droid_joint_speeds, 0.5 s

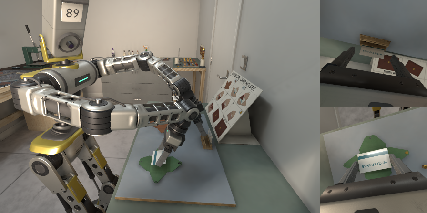R joints 86 20 -93 58 -76 106 -146, 482 -151 56, -44 -5 -90, -10 99 0, 85. L joints 102 3 -117 59 -91 60 -115, 637 31 93, 47 5 -88, -10 99 0, 100. Torso joints 420. Base. Camera 581 -729 494, -16 91 -38, 98 17 0

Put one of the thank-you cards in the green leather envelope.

[-0.08, -0.02, -0.02, -0.04, -0.05, -0.08, -0.03, 0.25, 0.03, -0.02, -0.25, 0.20, -0.35, -0.27, 0.46, 0.09, 0.003, 0.000, 0.000, 0.000]
